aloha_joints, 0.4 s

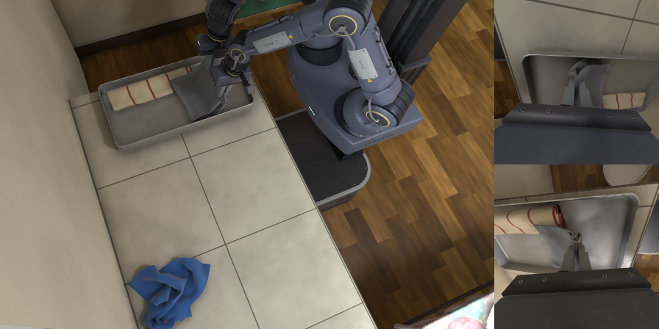R joints 2 25 6 120 -42 28 -54, 434 -192 99, 23 7 -97, -97 -1 -24, 8. L joints -55 51 -19 99 -11 32 -41, 434 -85 99, 24 -7 -97, 97 0 24, 7. Torso joints 515. Base. Camera 714 575 1230, -21 -33 -92, -92 39 7
[-0.954, 0.882, -0.340, 1.733, -0.201, 0.564, -0.716, 0.07, 0.038, 0.430, 0.100, 2.097, -0.739, 0.495, -0.942, 0.07, 0.515, 0.000, 0.000, 0.000]

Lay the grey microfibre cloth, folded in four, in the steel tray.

[-1.102, 0.955, -0.419, 1.906, -0.224, 0.327, -0.569, 0.04, -0.210, 0.488, -0.238, 2.292, -1.118, 0.179, -0.535, 0.06, 0.515, 0.000, 0.000, 0.000]
